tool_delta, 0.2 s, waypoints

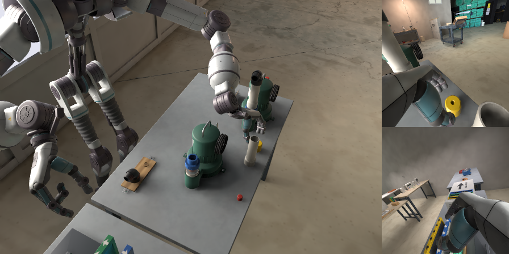R -288 706 447, 70 64 -31, -42 1 -91, 35, tips 21 20 153, 22 96 155, 9 55 93. L 312 1045 1020, 26 93 -27, -72 0 -69, 69, tips 21 -13 153, 33 -103 155, 9 -102 155. Base. Camera 1125, 1 70 72, 100 -1 0

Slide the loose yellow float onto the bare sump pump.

R501500500500500500501t500500500m500499500 L500501536500500502493t500491500i500503500m500504500 B500500500
